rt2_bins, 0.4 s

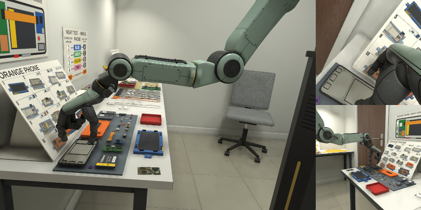R 289 641 66, 0 -1 -100, 50 87 -1, 42, tips 20 14 149, 20 98 150, 8 52 90, -14 49 80. Base. Camera -387 771 376, 82 -50 -27, -50 -86 8

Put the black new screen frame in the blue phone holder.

0 125 128 108 128 128 128 162 128 128 128 128 128 128 128 128 128 128 128 128 128 128 128
